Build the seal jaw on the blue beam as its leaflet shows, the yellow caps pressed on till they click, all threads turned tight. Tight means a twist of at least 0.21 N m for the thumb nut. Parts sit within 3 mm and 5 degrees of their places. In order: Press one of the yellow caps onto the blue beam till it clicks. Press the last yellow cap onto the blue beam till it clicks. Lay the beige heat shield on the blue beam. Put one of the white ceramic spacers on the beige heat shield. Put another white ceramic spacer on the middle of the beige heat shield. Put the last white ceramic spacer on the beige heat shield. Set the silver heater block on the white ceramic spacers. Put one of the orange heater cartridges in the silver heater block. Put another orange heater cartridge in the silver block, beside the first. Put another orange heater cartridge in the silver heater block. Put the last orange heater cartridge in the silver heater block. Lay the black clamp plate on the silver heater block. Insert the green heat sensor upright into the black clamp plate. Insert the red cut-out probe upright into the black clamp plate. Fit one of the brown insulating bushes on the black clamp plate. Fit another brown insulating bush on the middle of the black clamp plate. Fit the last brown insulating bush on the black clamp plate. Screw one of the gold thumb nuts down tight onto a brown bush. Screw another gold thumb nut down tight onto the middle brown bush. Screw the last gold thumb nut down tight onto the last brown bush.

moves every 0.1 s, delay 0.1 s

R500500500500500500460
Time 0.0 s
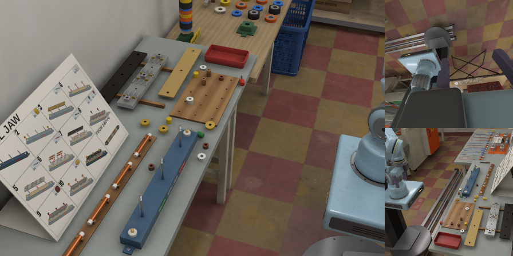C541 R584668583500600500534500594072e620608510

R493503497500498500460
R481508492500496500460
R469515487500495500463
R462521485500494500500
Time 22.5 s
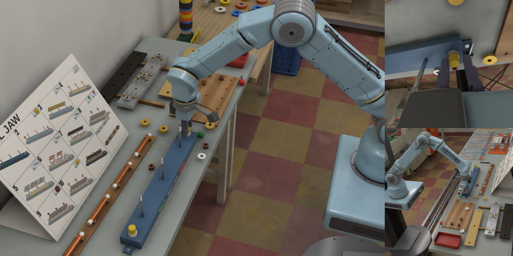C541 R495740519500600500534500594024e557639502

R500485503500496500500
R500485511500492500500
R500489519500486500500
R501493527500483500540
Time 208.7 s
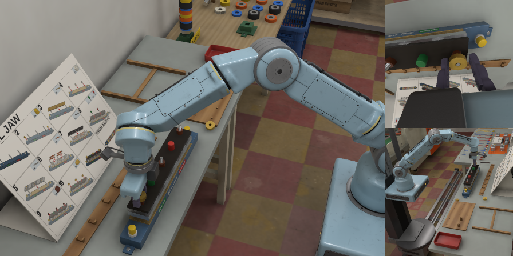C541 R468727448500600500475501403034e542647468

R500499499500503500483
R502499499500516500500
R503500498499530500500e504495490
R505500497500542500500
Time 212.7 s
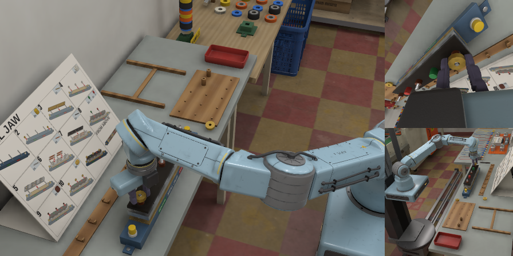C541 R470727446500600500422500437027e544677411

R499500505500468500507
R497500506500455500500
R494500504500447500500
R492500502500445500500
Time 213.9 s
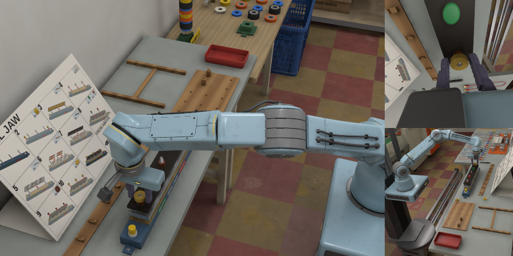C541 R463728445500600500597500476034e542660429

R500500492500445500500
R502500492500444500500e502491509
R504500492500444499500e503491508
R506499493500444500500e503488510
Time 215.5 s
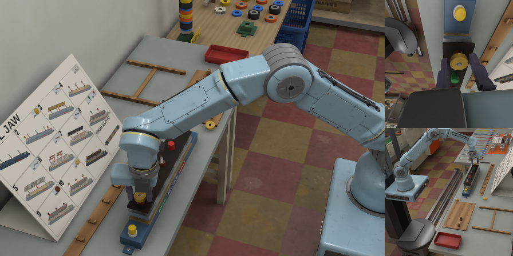C541 R472728444501600501400501510034e545643454

R498500508499446500500
R496501507500447500500
R494500506500448500500
R494500503500453500500
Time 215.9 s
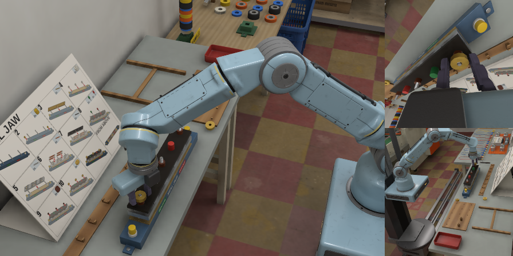C541 R470728448501600500432501427034e544644463

R494500501500461500500
R496500499500475500500
hold
hold
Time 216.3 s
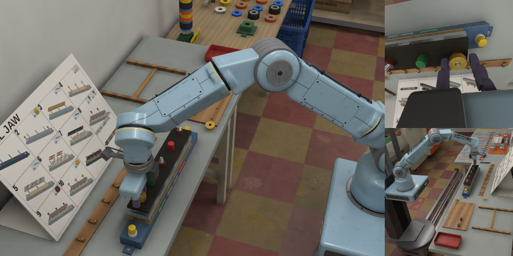C541 R468728448501600500474501403034e542647467

hold
R502500499500515500483
R504500498500532500500
R504500496500543500500
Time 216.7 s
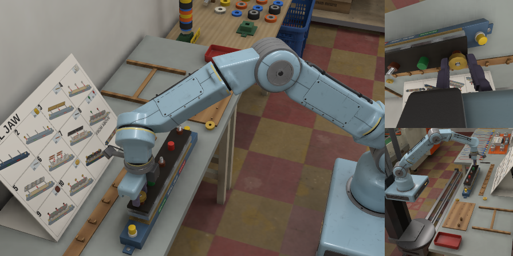C541 R469728448501600500466501406031e542646467

R504500495500550500500
R504500495500553500500
R503500494500553500500
R501500494500554500500e503498479
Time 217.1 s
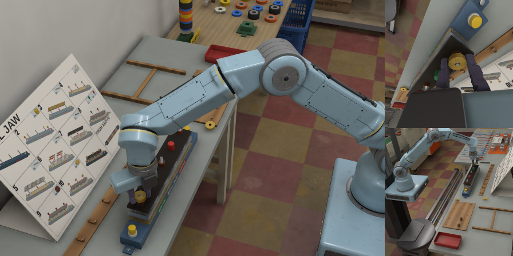C541 R471728446501600500408501461029e544644461

R500500493500555500500e503500477
R498500493501555500500
R497500494501556500500
R495500495500556500500
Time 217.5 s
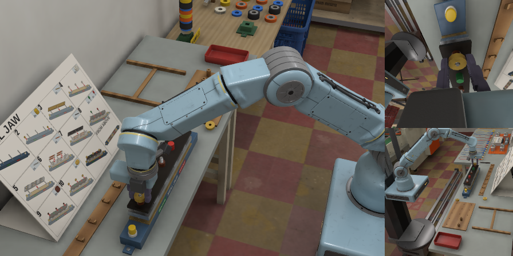C541 R471728443501600500409501542029e545644452

R494500496500556500500
R493500497500557500500
R493500498500556500500
R493500500501556500500
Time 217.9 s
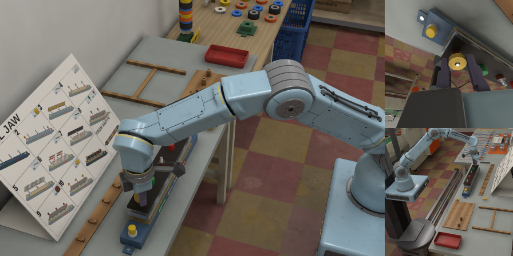C541 R469728441501600500462501592029e545647445

R493500502501555500500e496512482
R493500503500556500500e496513483
R494500504500556500500e496513485
R495500506500555500500
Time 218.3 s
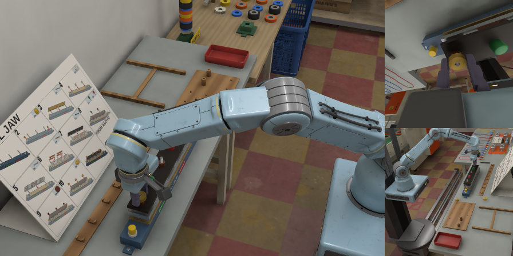C541 R466728441500600500553500585029e544652437

R496500507500556500500
R497500507500556500500
R499500508500556500500
R500500508500556499500
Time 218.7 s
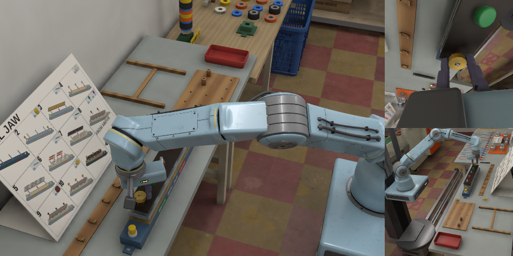C541 R464728444500600500599500516029e543656432

R502500508500555499500
R503500507501556499500e501512485
R505500506501556499500e500514483
R506500505500555500500e501513483
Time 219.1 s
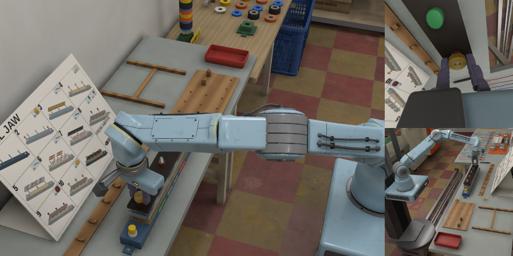C541 R465728447501600500577500436029e542661427

R506500504500554500500
R506500502500549500500
R506500501500542500500
R504500500500525500500
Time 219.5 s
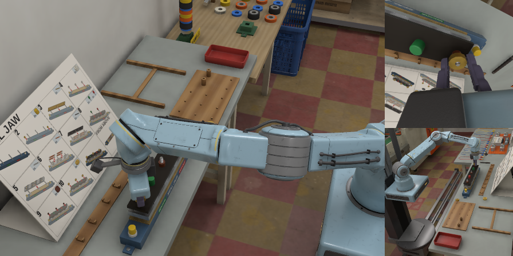C541 R467728448500600500511500401029e543666420

R501500500500509500500
hold
hold
R502500500500511500500
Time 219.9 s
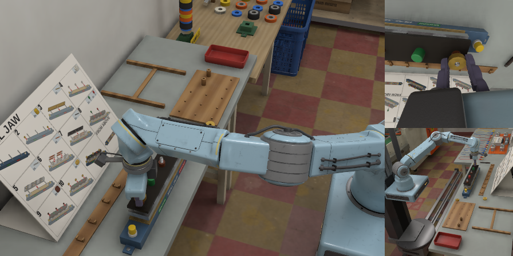C541 R467728448500600500496500400028e543668418

R503500500500523500500
R503500500500527500500
R503500500500527500500
R502500500501518500500
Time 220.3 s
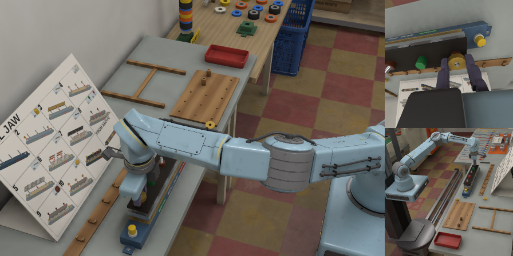C541 R469728447500600500466500406027e544670416

hold
hold
R500500501500501499510
R500500501500501499508
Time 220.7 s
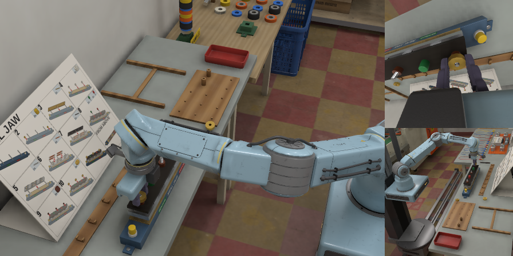C541 R469728447500600500457500410027e544671415

hold
R500501499500501500500
hold
R500498501
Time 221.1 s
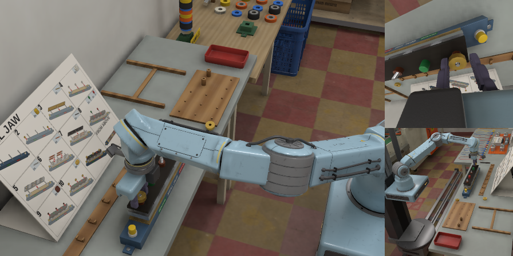C541 R469728448501600500456500410035e544671415

R501494502
R501486502500499500500
R500479503500496500500
R499475510500486500500
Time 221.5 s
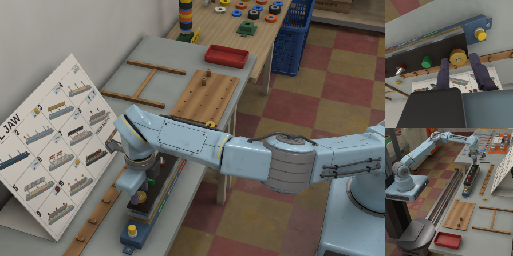C541 R469724448501600500457501410035e544670416

R499477519500474500503
R498486530500463500500
R497496538500457500500e493485531
R496504544500454500500e491489534
